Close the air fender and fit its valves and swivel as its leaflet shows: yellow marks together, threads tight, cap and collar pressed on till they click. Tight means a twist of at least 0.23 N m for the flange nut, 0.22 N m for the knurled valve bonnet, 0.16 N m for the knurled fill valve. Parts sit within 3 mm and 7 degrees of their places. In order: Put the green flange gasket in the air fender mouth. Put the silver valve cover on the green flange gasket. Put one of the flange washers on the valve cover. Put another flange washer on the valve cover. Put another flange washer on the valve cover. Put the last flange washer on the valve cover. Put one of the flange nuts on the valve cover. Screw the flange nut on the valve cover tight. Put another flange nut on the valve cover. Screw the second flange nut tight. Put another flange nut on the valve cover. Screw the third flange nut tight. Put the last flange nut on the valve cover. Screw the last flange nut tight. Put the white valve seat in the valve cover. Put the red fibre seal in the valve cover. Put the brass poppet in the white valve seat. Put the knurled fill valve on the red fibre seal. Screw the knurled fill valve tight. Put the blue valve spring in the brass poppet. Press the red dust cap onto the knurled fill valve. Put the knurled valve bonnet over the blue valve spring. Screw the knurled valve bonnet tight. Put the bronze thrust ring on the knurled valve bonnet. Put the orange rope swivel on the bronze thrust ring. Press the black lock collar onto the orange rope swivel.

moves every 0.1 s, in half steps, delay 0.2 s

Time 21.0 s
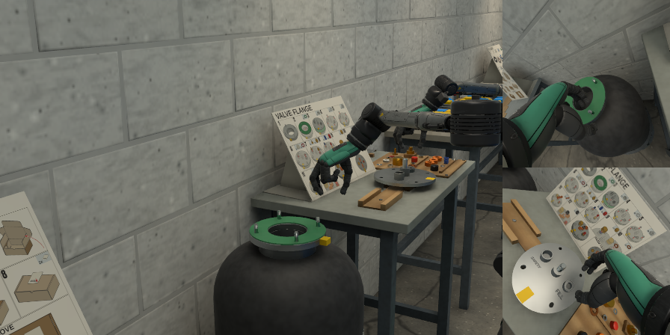C515 R628611738500600500402500518043t515518624i524576626m507577625r490540566l479539560e734574755 L551614624497600500600503492044t515482624i523424625m506424625r490460566l479461560e610556544

L581494583500546498500e481488523
L574494590500544498500e476482536
L571496594500542498500e470478549
L566498597500540498500e466482558
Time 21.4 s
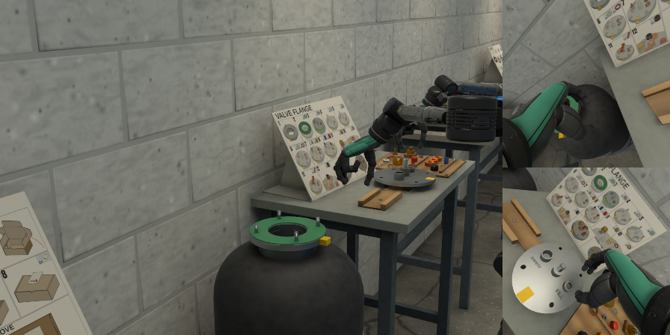C515 R628611738500600500402500518043t515518624i524576626m507577625r490540566l479539560e734574755 L569613641498600500592502461044t515482624i523424625m506424625r490460566l479461560e609555546

L562500600500540498500e466482567
L557500601500540498500e468478577
L557498601500540500500e471480582
L557498601502540500500e476486581
